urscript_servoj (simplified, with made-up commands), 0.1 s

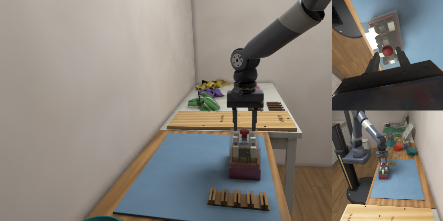R joints 33 32 90 0 57 51, 431 -236 155, 1 0 -100, 100 10 1, 46. Torso joints 505. Base. Camera 360 604 463, 37 -89 -27, -93 -36 -8
servoj([0.5709, 0.5651, 1.5696, 0.0070, 1.0000, 0.8981])
rq_move(148)
set_torso([0.505])
set_base([0.000, 0.000, 0.0000])

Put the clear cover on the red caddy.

servoj([0.5854, 0.4950, 1.5622, 0.0068, 1.0786, 0.8843])
